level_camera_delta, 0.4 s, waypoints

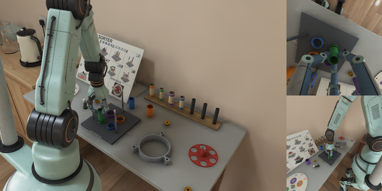R -194 763 912, 0 100 0, -71 0 70, 21, tips 0 -21 146, 15 9 146, -15 8 146. Base. Camera 847, 1 59 80, 100 -1 0

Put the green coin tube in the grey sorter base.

R500516500501500500486t500515493i479490488m519488488 B500500500
